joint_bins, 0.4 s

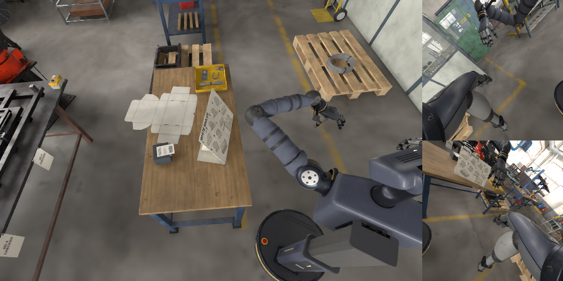R joints 43 40 -9 116 94 -100 -22, 442 -192 333, 4 17 -98, 25 95 17, 96, tips 15 -12 123, 21 106 124, 4 106 125, -13 107 122, -28 104 102. L joints 135 67 -131 117 -43 47 134, 442 190 333, 4 -16 -99, -26 95 -17, 96, tips 15 12 123, 21 -106 124, 4 -106 125, -13 -107 122, -28 -104 102. Torso joints 742. Base. Camera -401 374 1280, 44 29 -85, 48 -88 -6

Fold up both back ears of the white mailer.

128 128 128 129 128 128 128 255 128 128 128 128 128 128 128 128 128 128 128 128 128 128 128 128 128 128 129 128 128 129 255 128 128 128 128 128 128 128 128 128 128 128 128 128 128 128 128 202 136 176
